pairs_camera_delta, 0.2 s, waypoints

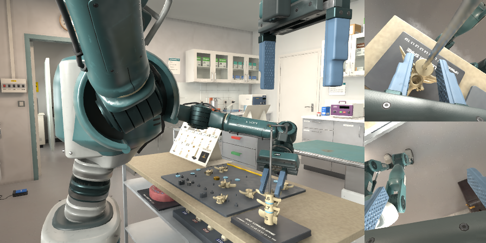R 155 -58 350, 1 100 10, 31 9 -95, 110. L 248 195 718, -42 76 -49, -80 -6 60, 32. Base. Camera 1233, -1 -100 -10

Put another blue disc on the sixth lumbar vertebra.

R: position x=+0 y=+0 z=+0 | L: position x=+1 y=-2 z=+1 rotation rx=+0.0 ry=-0.1 rz=+0.0 grip=+6 | base forward=+0 left=+0 turn_left=+0.0
